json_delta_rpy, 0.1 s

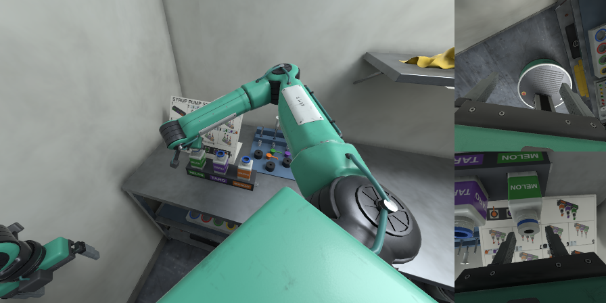R 596 -261 180, 42 -48 -77, 74 67 -1, 53. L 437 233 119, 0 0 -100, 0 -100 0, 110. Base. Head -40 44. Camera 119 -52 632, 55 -46 -70, -64 -77 0

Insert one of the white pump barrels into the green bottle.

{"right": {"position": {"x": -3.9, "y": -10.1, "z": 8.5}}}
